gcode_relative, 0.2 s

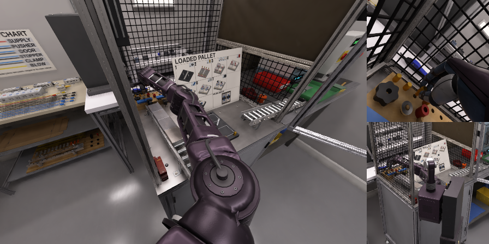R 648 -546 74, 23 -14 -96, 82 -51 27, 5, tips 13 30 104, 20 49 105, 5 46 105, -8 35 50, -18 33 45. Base. Head -60 43. Camera 93 -75 449, 36 -63 -68, -87 -50 0

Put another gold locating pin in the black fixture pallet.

G91 G1 X-30.2 Y12.8 Z20.5 A1.5 B3.1 C1.4 S0.0
